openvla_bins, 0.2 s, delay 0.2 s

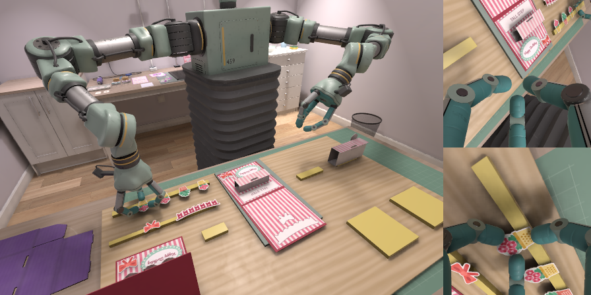R -215 161 602, 6 85 53, 58 -46 67, 31, tips 0 -23 132, 22 12 133, -19 11 132. L 247 -71 663, -60 79 15, -69 -41 -60, 16, tips 0 16 147, 14 -8 146, -14 -8 147. Base. Camera 459, -6 -85 -53

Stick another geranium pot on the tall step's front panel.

141 108 122 125 121 116 52 128 128 128 128 128 128 128 128 128 128 128 128 128 128 128 30 128 128 128 128 128 128 128 128 128 128 128 128
